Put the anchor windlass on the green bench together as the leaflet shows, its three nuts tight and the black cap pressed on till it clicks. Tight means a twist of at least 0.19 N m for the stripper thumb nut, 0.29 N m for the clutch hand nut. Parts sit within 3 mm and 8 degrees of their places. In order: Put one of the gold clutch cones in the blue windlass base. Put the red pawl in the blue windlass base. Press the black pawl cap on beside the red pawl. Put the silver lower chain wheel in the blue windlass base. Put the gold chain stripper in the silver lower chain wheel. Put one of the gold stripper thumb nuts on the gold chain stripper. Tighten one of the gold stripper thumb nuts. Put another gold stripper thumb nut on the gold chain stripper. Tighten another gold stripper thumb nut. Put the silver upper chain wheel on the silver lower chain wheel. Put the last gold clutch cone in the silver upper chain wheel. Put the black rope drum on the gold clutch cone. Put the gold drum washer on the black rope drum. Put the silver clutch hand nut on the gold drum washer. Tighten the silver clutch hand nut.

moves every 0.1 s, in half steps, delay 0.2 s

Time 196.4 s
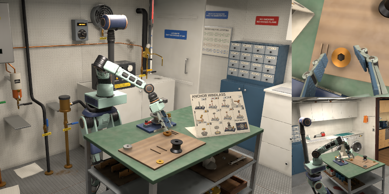C517 R538680689545588481463499407071e428581713

R502530504
R502526501
R500518500
R500508500
hold
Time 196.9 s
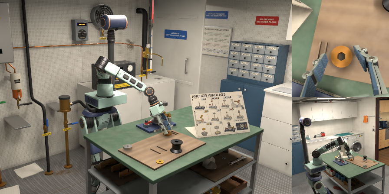C517 R538687690545588481463499407071e430583712

hold
R500500500500500500460
R500500500500500500460
R500500500500500500460
R500500500500500500460
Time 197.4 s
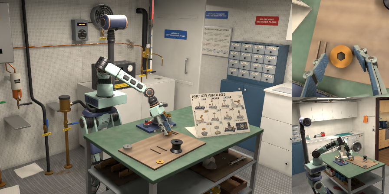C517 R538687690545587481463499407059e430583712

R500500500500500500490
R500500500500500500490
R500500500500500500490
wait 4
R500480500
R499458504
R495434522500502500500
